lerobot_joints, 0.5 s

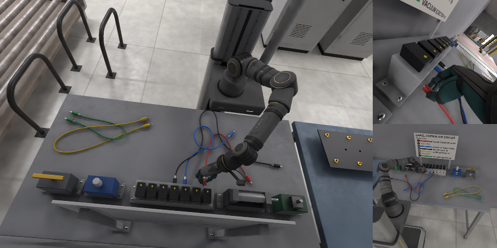R joints -36 63 -65 81 25 46 72, 588 -133 58, 17 1 -99, 8 -100 0, 8, tips 12 29 104, 20 50 105, 5 49 105. Torso joints 538. Base. Camera 804 -277 825, -52 6 -85, -7 99 11
{"j1.pos": -35.9, "j2.pos": 62.5, "j3.pos": -65.2, "j4.pos": 81.5, "j5.pos": 25.3, "j6.pos": 46.0, "j7.pos": 71.6, "grip.pos": 10, "thumb_x.pos": 12.4, "thumb_y.pos": 28.6, "thumb_z.pos": 104.4, "index_x.pos": 19.9, "index_y.pos": 49.6, "index_z.pos": 105.4, "middle_x.pos": 4.8, "middle_y.pos": 49.1, "middle_z.pos": 105.1, "t1.pos": 537.5, "forward.pos": 0.0, "left.pos": 0.0, "turn_left.pos": 0.0}

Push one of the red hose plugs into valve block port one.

{"j1.pos": -34.4, "j2.pos": 63.6, "j3.pos": -64.8, "j4.pos": 78.6, "j5.pos": 25.4, "j6.pos": 47.2, "j7.pos": 72.0, "grip.pos": 0, "thumb_x.pos": 12.5, "thumb_y.pos": 35.6, "thumb_z.pos": 102.4, "index_x.pos": 19.3, "index_y.pos": 45.7, "index_z.pos": 104.2, "middle_x.pos": 4.7, "middle_y.pos": 45.5, "middle_z.pos": 103.4, "t1.pos": 537.5, "forward.pos": 0.0, "left.pos": 0.1, "turn_left.pos": 0.0}
